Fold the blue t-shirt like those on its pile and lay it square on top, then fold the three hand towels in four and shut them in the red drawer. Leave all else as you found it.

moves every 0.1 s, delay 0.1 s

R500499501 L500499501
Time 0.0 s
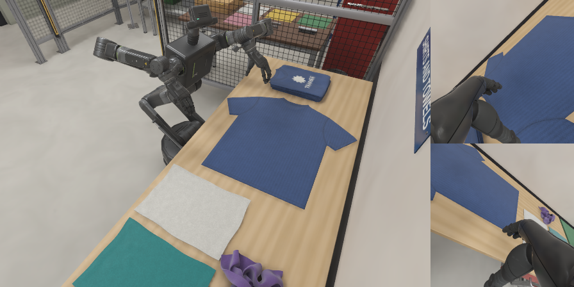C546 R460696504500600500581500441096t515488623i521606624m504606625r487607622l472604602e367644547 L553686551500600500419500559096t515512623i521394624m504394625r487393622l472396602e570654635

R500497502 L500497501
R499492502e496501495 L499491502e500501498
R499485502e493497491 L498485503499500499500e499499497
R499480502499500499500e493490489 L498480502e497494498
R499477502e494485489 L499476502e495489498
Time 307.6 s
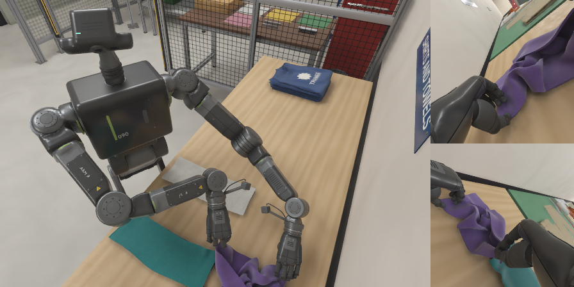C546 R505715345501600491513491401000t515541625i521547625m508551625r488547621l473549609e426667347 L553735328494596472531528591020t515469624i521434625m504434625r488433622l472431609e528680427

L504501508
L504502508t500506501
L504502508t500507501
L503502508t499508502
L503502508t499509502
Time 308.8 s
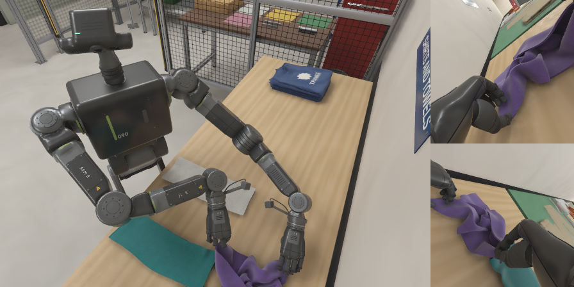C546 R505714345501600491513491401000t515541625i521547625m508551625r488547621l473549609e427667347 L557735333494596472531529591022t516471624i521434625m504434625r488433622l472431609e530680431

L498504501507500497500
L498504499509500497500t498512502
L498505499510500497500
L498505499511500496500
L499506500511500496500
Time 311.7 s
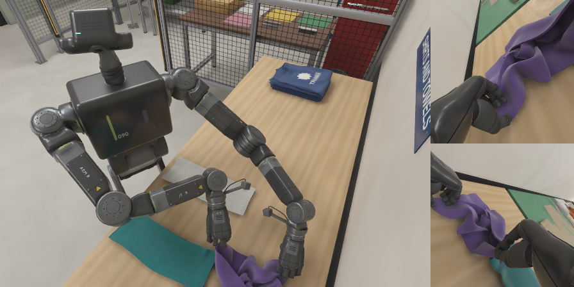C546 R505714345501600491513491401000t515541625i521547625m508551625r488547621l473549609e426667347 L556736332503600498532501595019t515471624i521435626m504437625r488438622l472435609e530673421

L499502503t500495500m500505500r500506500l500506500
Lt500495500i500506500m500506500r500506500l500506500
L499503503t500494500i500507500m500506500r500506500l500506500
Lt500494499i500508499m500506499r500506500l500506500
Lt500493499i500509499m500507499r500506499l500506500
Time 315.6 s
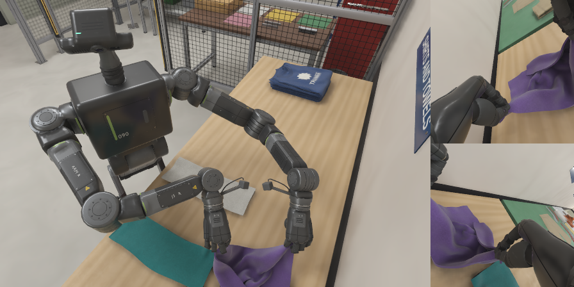C546 R504700334503599486518485403000t515541625i521547625m508551625r488547621l473549609e423657339 L557702337501600491515509599000t514456623i521452625m501446627r488453621l473451610e540666438

R494472488497497500500e494474488 L499469512495490502500
R494471490497497499500e495480491 L499469511495491501500t507460475
R495473494497496499500 L498471510496491501500
R496471495497495499500 L498468509496491501500
R495472497496494499500 L496470509496491500500m502519490
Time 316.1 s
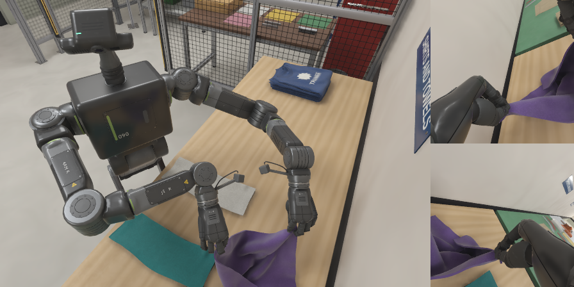C546 R502686328506598480524479405000t515541625i521547625m508551625r488547621l473549609e419646332 L557686343501598483496517598000t514456623i521452625m503445628r488453621l473451610e544663448

R495473498496494499500 L496471510495492499500e505489515
R495473499496494499500 L496471510495492499500
R494473500497494499500 L496471509496492499500
R494473500497494498500e490483493 L495472508496492499500
R494473500497494498500e491484494 L494474508496492499500
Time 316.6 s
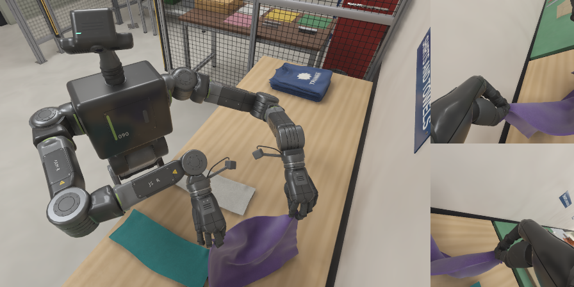C546 R500672327510596474534472410000t515541625i521547625m508551625r488547621l473549609e415639329 L555671347505597475482526595000t515456623i521452625m504445628r488453621l473451610e546658455

R493474501497494499500e493487496 L494475508496493500500
R494475502497494499500e494488497 L495476508497494500500
R494476502497495499500e494489497 L495477507497494499500
R494479502498496499500e494490497 L494481506497494499500
R496486501499497499500 L496487504
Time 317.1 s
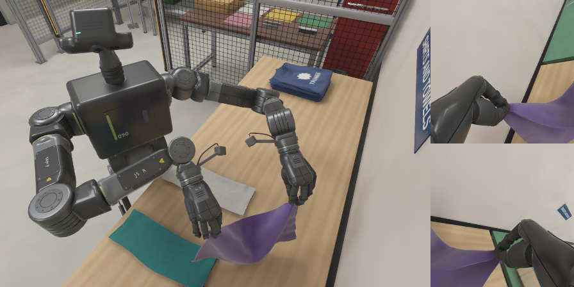C546 R498659327515594470542467416000t515542625i521547625m508551625r488547621l473549609e410632326 L553659351510595469470532590000t515456623i521452625m504445628r488453621l473451610e547654458

hold
hold
hold
hold
hold
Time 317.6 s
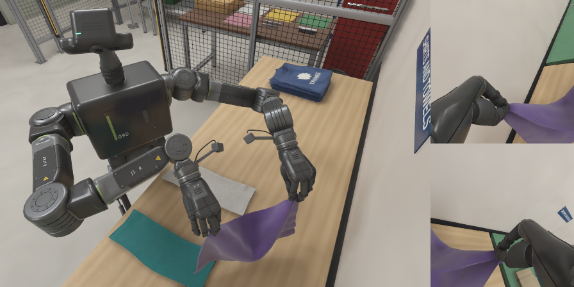C546 R497657327516594470544466417000t515542625i521547625m508551625r488547621l473549609e409630325 L553657351511594469469533589000t515456623i521452625m504445628r488453621l473451610e547654459

R497499500
hold
hold
hold
hold
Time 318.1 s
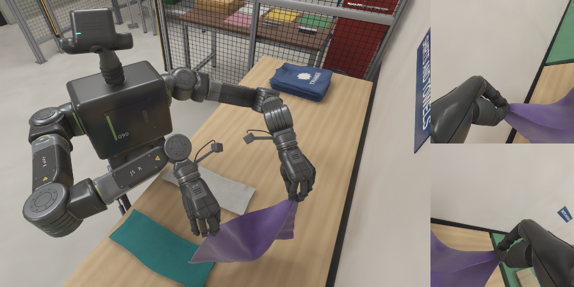C546 R497657327516594470544466417000t515542625i521547625m508551625r488547621l473549609e408630325 L553657351511594469469533589000t515456623i521452625m504445628r488453621l473451610e547654459

hold
hold
hold
hold
hold
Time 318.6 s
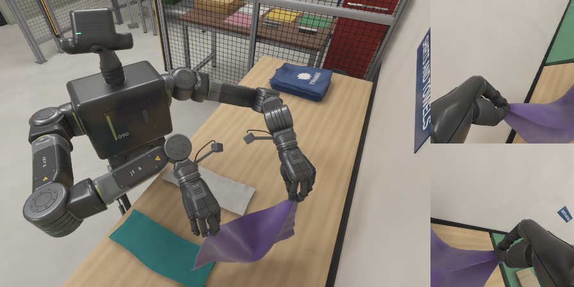C546 R497657327516594470544466417000t515542625i521547625m508551625r488547621l473549609e408630325 L553657351511594469469533589000t515456623i521452625m504445628r488453621l473451610e547654459

hold
hold
hold
hold
hold
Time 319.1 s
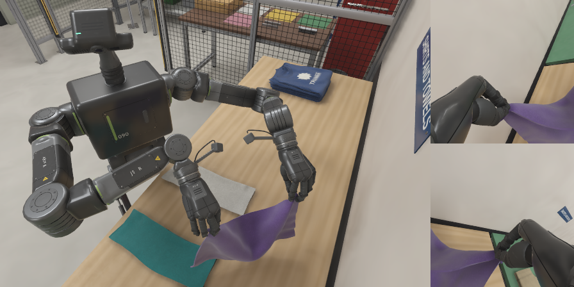C546 R497657327516594470544466417000t515542625i521547625m508551625r488547621l473549609e408630325 L553657351511594469469533589000t515456623i521452625m504445628r488453621l473451610e547654459

hold
hold
hold
hold
hold
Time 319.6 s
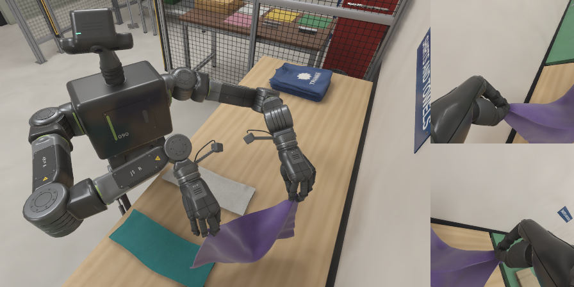C546 R497657327516594470544466417000t515542625i521547625m508551625r488547621l473549609e408630325 L553657351511594469469533589000t515456623i521452625m504445628r488453621l473451610e547654459

hold
hold
hold
hold
hold
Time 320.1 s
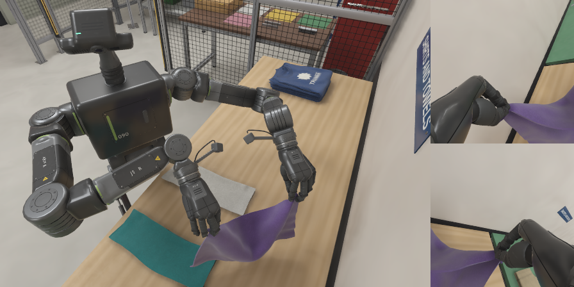C546 R497657327516594470544466417000t515542625i521547625m508551625r488547621l473549609e408630325 L553657351511594469469533589000t515456623i521452625m504445628r488453621l473451610e547654459

hold
hold
hold
hold
hold
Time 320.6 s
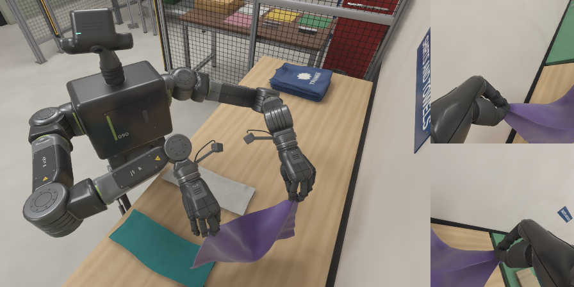C546 R497657327516594470544466417000t515542625i521547625m508551625r488547621l473549609e408630325 L553657351511594469469533589000t515456623i521452625m504445628r488453621l473451610e547654459

hold
hold
hold
hold
hold
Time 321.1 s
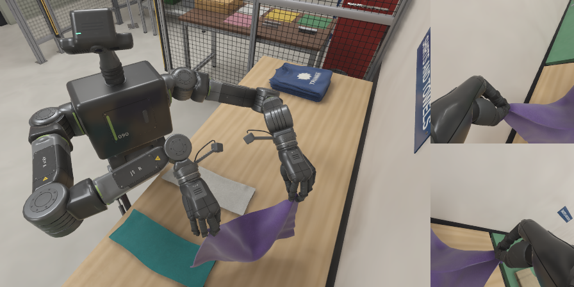C546 R497657327516594470544466417000t515542625i521547625m508551625r488547621l473549609e408630325 L553657351511594469469533589000t515456623i521452625m504445628r488453621l473451610e547654459

hold
hold
hold
hold
hold
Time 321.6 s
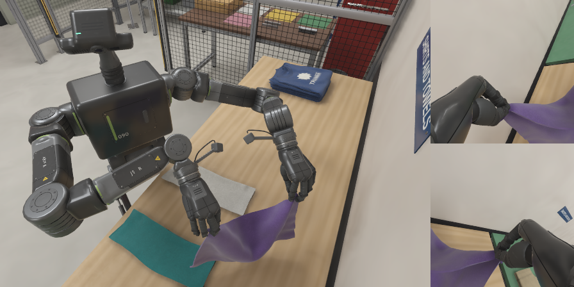C546 R497657327516594470544466417000t515542625i521547625m508551625r488547621l473549609e408630325 L553657351511594469469533589000t515456623i521452625m504445628r488453621l473451610e547654459

hold
hold
hold
hold
hold
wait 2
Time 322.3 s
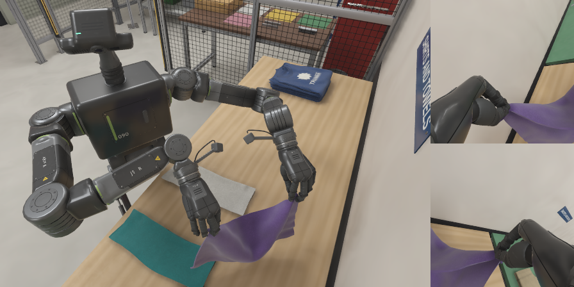C546 R497657327516594470544466417000t515542625i521547625m508551625r488547621l473549609e408630325 L553657351511594469469533589000t515456623i521452625m504445628r488453621l473451610e547654459

hold
hold
hold
hold
hold
hold
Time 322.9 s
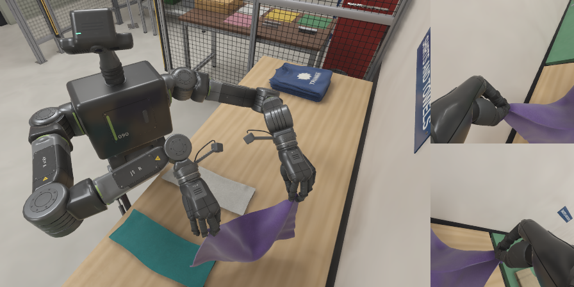C546 R497657327516594470544466417000t515542625i521547625m508551625r488547621l473549609e408630325 L553657351511594469469533589000t515456623i521452625m504445628r488453621l473451610e547654459

hold
hold
hold
hold
hold
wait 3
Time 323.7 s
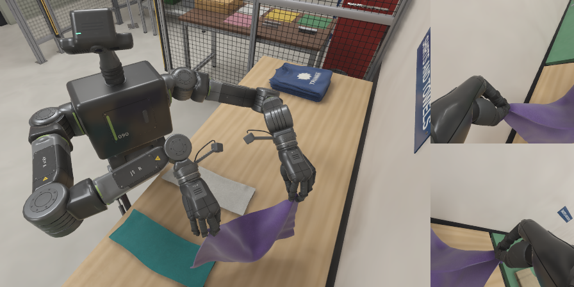C546 R497657327516594470544466417000t515542625i521547625m508551625r488547621l473549609e408630325 L553657351511594469469533589000t515456623i521452625m504445628r488453621l473451610e547654459

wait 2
R496498500 L497498501500499500500
R489497499 L494496505500498500500
R482495497501499501500 L491494509501497500500
R476493496502499502500 L490492512503496501500
R473492496503498502500 L489491513503495501500
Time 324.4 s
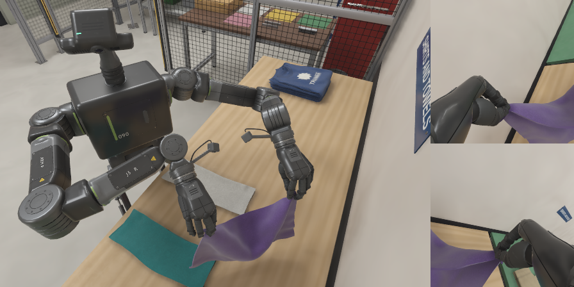C546 R494656327516594471544467417000t515542625i521547625m508551625r488547621l473549609e405630324 L552657353511595469466533588000t515457623i521452625m504445628r488453621l473451610e547653460

R472492496503498502500 L488491514503495501500
R472492495503498502500e474495492 L488491514503495501500
R472492495503499502500 L488491515503494502500
R471492495503499502500 L488492515503494502500
R472493495503498502500 L489492514503495501500
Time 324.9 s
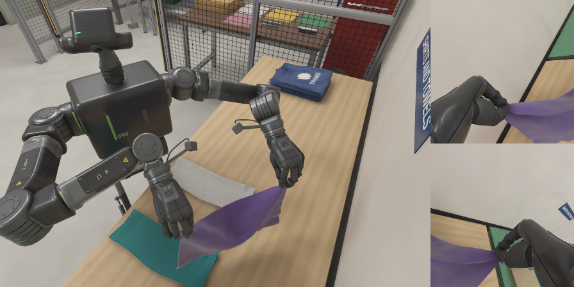C546 R479652324513596476548473416000t515542625i521547625m508551625r488547621l473549609e392628320 L546653361512596476457527586000t514457623i521452625m504445628r488453621l473451610e548650461

R473492495503498502500 L489491513503496501500
R475493496503499501500 L489492512503496501500
R478494497502499501500 L491493511503496501500
R487496498501499501500 L494496507
L498498503501499500500
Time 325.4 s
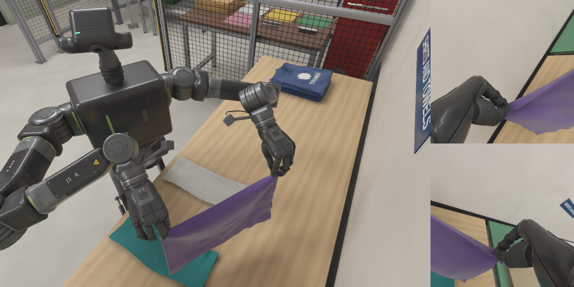C546 R466649322511598481551478417000t515542625i521547625m508551625r488547621l473549609e379628317 L541649368511598481449522583000t514457623i521452625m504445628r488453621l473451610e548648460

R499499500
hold
hold
L498498500
hold
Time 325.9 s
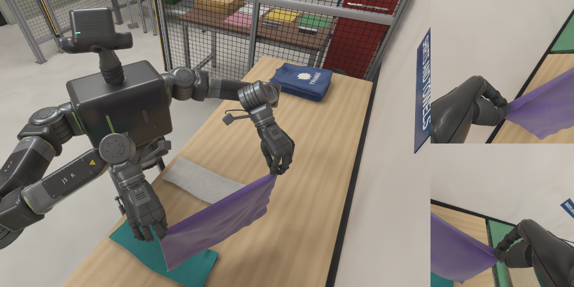C546 R466649322511598482551479417000t515542625i521547625m508551625r488547621l473549609e379628317 L541649368511598482449521583000t514457623i521452625m504445628r488453621l473451610e548647460

hold
hold
hold
hold
hold
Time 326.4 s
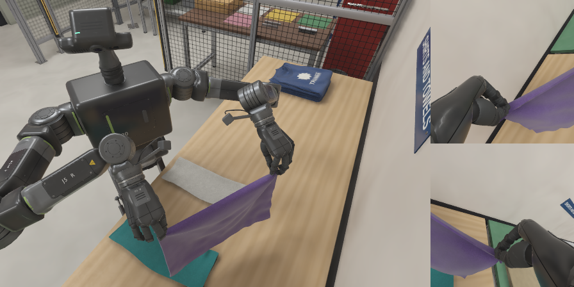C546 R465649322511598482551479417000t515542625i521547625m508551625r488547621l473549609e379628317 L541649368511598482449521583000t514457623i521452625m504445628r488453621l473451610e548647460

hold
hold
hold
hold
hold
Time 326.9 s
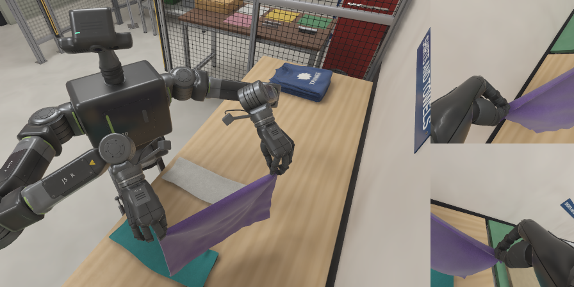C546 R465649322511598482551479417000t515542625i521547625m508551625r488547621l473549609e379628317 L541649368511598482449521583000t514457623i521452625m504445628r488453621l473451610e548647460

hold
hold
hold
hold
hold
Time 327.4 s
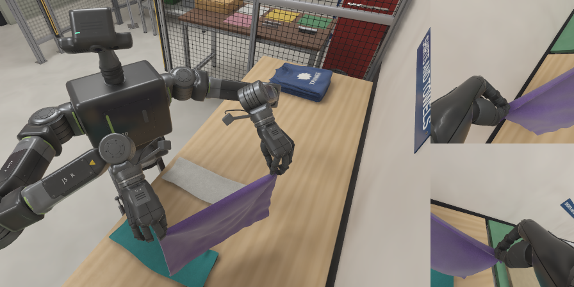C546 R465649322511598482551479417000t515542625i521547625m508551625r488547621l473549609e379628317 L541649368511598482449521583000t514457623i521452625m504445628r488453621l473451610e548647460

hold
hold
hold
hold
hold
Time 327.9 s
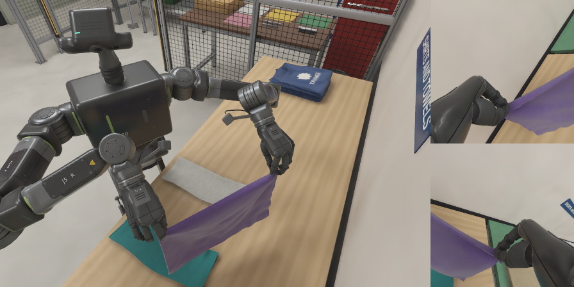C546 R465649322511598482551479417000t515542625i521547625m508551625r488547621l473549609e379628317 L541649368511598482449521583000t514457623i521452625m504445628r488453621l473451610e548647460

hold
hold
hold
hold
hold
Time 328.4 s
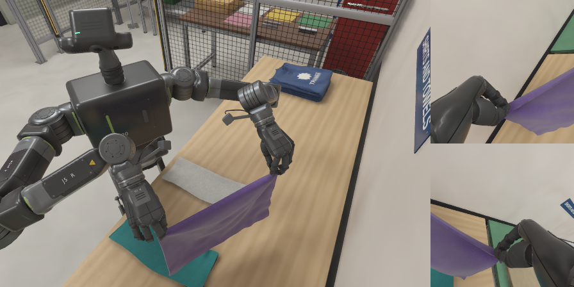C546 R465649322511598482551479417000t515542625i521547625m508551625r488547621l473549609e379628317 L541649368511598482449521583000t514457623i521452625m504445628r488453621l473451610e548647460

hold
hold
hold
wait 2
B498501502
B493506506
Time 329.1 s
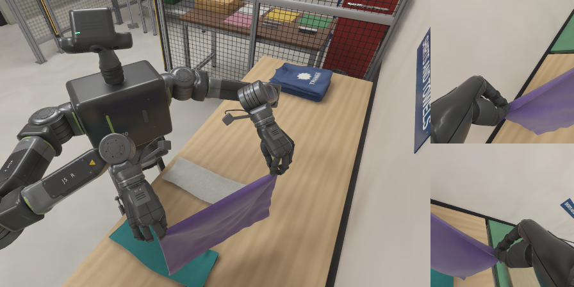C546 R465649322511598482551479417000t515542625i521547625m508551625r488547621l473549609e379628317 L541649368511598482449521583000t514457623i521452625m504445628r488453621l473451610e548647460

B486512513
B478518521
B471523528
B464529534
B458533539
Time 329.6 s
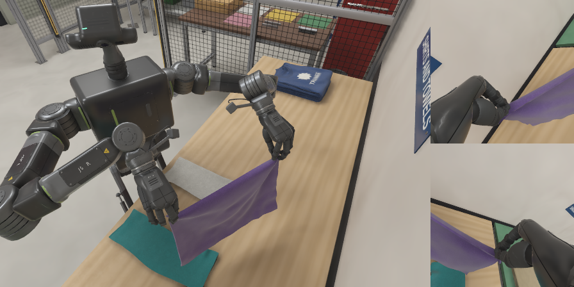C546 R473649335512598483556479420000t515542625i521547625m508551625r488547621l473549609e387628326 L545649386513598483444521580000t514457624i521452625m504445628r488453621l473451610e548647479

B453536544
B450538547
B446541551
B445542552
B443543553
